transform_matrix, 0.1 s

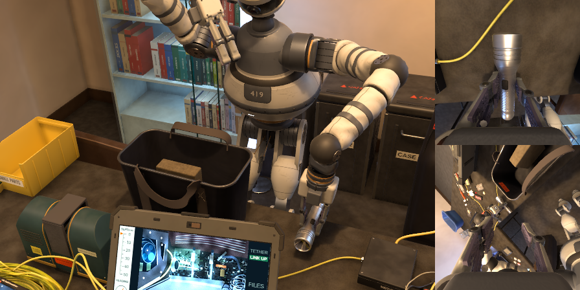R 371 26 424, 24 47 -85, -67 -55 -50, 56. L 474 286 54, -2 -9 -100, -1 -100 9, 29. Camera 1383 476 900, -75 -36 -55, -40 91 -5
right matrix: 0.706 -0.665 0.244 0.371 -0.686 -0.555 0.471 0.026 -0.178 -0.500 -0.848 0.424; gripper: 0.056
left matrix: 1.000 -0.006 -0.024 0.474 -0.008 -0.996 -0.087 0.286 -0.023 0.088 -0.996 0.054; gripper: 0.029

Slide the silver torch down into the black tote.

right matrix: 0.705 -0.665 0.244 0.371 -0.686 -0.555 0.470 0.026 -0.178 -0.500 -0.848 0.424
left matrix: 0.991 0.081 -0.110 0.466 0.061 -0.983 -0.173 0.277 -0.122 0.165 -0.979 0.102; gripper: 0.000
